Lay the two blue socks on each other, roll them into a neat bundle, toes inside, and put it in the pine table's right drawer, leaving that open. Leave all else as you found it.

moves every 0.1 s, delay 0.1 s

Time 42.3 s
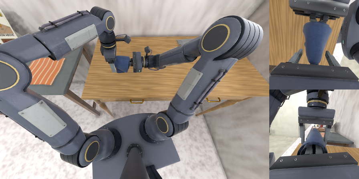C561 R479599346400499495495484599008e561540304 L473605346499600500505500400081e429542280

L501499499
L500499499500500500460
L500499499500500500460
L500500499500500500460
hold
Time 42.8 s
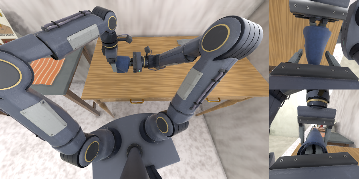C561 R479599346400499495495484599008e561540304 L474605346499600500505500400081e430542281

hold
hold
hold
hold
L499499499501500500460
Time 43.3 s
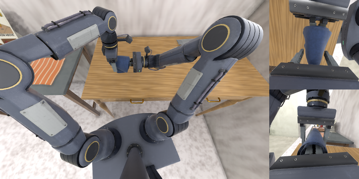C561 R479599346400499495495484599008e561540304 L474605346499600500505500400065e430542281

L499499499501500500460
L500499499500500500490
L500499499500500500490
L500499499500500500490
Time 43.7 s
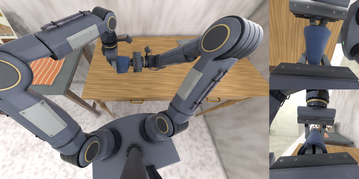C561 R479599346400499495495484599008e561540304 L474605346499600500505500400039e430542281

L500499499500500500490
L501500499500500500492
L500500499500500500490
L500499499500500500490
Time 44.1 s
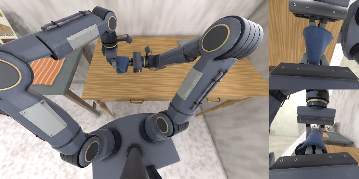C561 R479599346400499495495484599008e561540304 L474605346499600500505500400031e430542281

L500499499500500500490
L501499499500500500493
L500499499500500499490
L500499499500500499490
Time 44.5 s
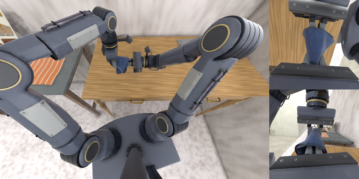C561 R479599346400498495495484599008e561540304 L474605345499600500505500400021e430542281

L500499499500500500492
L500499499500500500493
L501500499500499500493
hold
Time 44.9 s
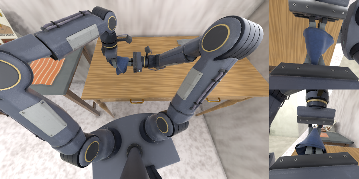C561 R479599346400498495495484599008e561540304 L474605345499600500505500400014e430542281

L500499499500500500500
hold
hold
hold
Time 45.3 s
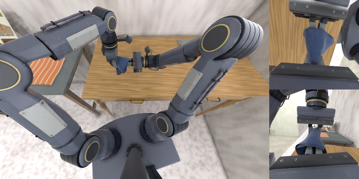C561 R479599346400498495495484599008e561540304 L474605345499600501506501400014e430542281

hold
hold
hold
hold
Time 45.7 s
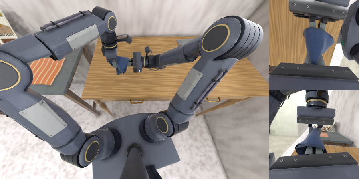C561 R479599346400498495495484599008e561540304 L474605345499600501506501400014e430542281

hold
hold
hold
R499499498501500500509
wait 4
R499500500500500500500 L501500499
R500500500
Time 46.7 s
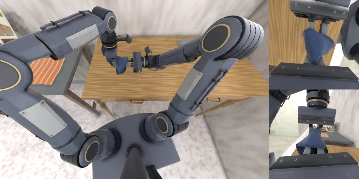C561 R479599345400498495495483598015e561540304 L474605346499600500506500400014e430542281

R504499500
R508499500
R513499500
R518500500
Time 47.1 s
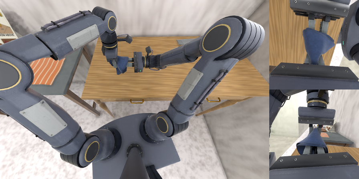C561 R481599346400498495495484599016e561540304 L474605346499600500506500400013e430542281

R523500501
R526500503497502501500
R528501507489505503500
R528502511482508504504 L499499499
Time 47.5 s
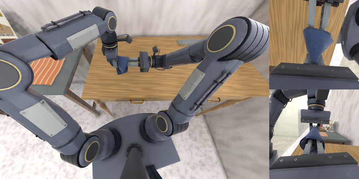C561 R490599347400498496497485599017e564540302 L474605346499600500506500400013e430542281

R527503516477511506500 L498499501500499500500
R527503518473513507508 L496499504500496500500
R527504518472513507500 L493499510500491500500
R528505518472513507504 L490499515500487500500
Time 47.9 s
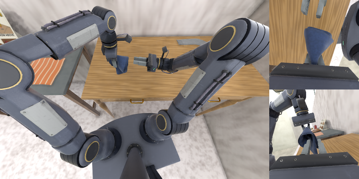C561 R502601353401491514512519598025e567541302 L473605347499600500508500400013e430542281

R528506519472513508500 L487499520501483500500
R527506518472513507503 L485498522501481500500
R528506518472513507500 L485498522500481500500
R528506517472514507504 L485498522500481500500
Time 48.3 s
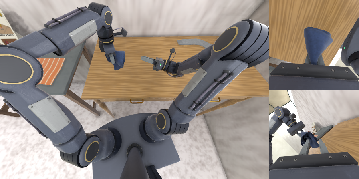C561 R515604362407491537525559577032e570541301 L468605355499600500531500405013e432544286

R529507517472514507500 L485499523501481500500
R528506517473513507504 L485499522501481500500
R529507518472513507500 L485498523501481500500
R529508517472513507505 L485498523501481500500
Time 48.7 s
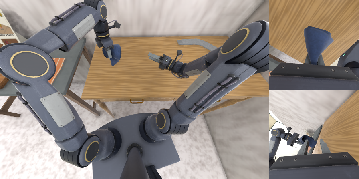C561 R527607370417501556528587540040e571539295 L462605365500600500557500418013e434548292

R528508515472513507500 L486499522500481500500
R527507514473513506500 L485499522500480500500
R520506510480510505500 L485498522501481500500
R513503507487507503500 L485498522501481500500
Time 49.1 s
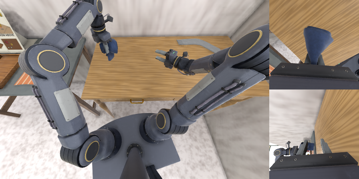C561 R540611377429520567522597495045e572538289 L456604376500600500578500437013e437554300

R506501503494503501500 L486499521500482500500
L487499519500484500500
L490499514501488500500
L494499507501492500500
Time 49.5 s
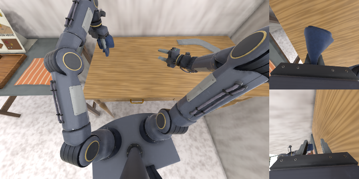C561 R544612379432526569518597482045e572537288 L450604385500600500592500460013e441565310

L497499502
hold
hold
hold
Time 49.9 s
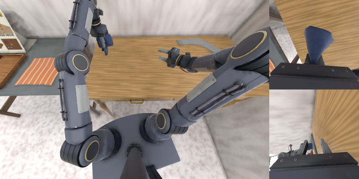C561 R544612379432526569518597482045e572537288 L448604388500600500594500467013e443569313

L499499499500499500500
hold
R498499499 L500499498
R498499498
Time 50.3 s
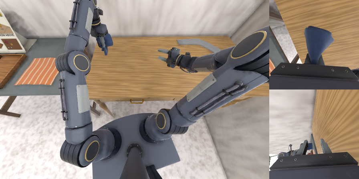C561 R544612379432526569518597482045e572537288 L448604388500600500594500467013e443570313

hold
hold
hold
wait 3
B498498499
